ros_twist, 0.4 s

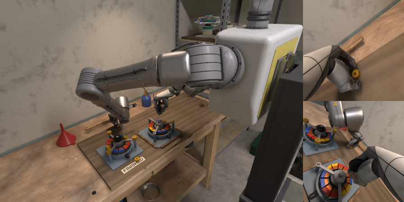R 464 32 157, -1 6 -100, 88 47 2, 0, tips 19 50 130, 27 58 135, 6 51 131, -11 47 60. L 691 197 34, 0 -1 -100, -100 0 0, 39, tips 14 -23 134, 25 -78 135, 7 -78 135, -11 -43 72. Base. Camera -173 654 709, 67 -58 -47, -67 -74 -4

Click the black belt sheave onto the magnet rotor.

right_twist: {linear: {x: 0.020, y: -0.136, z: -0.001}, angular: {x: 0.19, y: 0.04, z: -0.07}}
right_gripper: {position: 0.000}
right_thumb: {thumb_x: 0.006, thumb_y: 0.018, thumb_z: -0.012}
right_index: {index_x: -0.003, index_y: -0.010, index_z: -0.004}
right_middle: {middle_x: -0.001, middle_y: -0.009, middle_z: -0.003}
right_ring: {ring_x: 0.000, ring_y: 0.000, ring_z: 0.000}
left_twist: {linear: {x: 0.000, y: -0.001, z: 0.001}, angular: {x: 0.00, y: 0.00, z: 0.00}}
left_gripper: {position: 0.039}
left_thumb: {thumb_x: 0.000, thumb_y: 0.000, thumb_z: 0.000}
left_index: {index_x: 0.000, index_y: 0.000, index_z: 0.000}
left_middle: {middle_x: 0.000, middle_y: 0.000, middle_z: 0.000}
left_ring: {ring_x: 0.000, ring_y: 0.000, ring_z: 0.000}
cmd_vel: {linear: {x: 0.000, y: 0.000}, angular: {z: 0.000}}
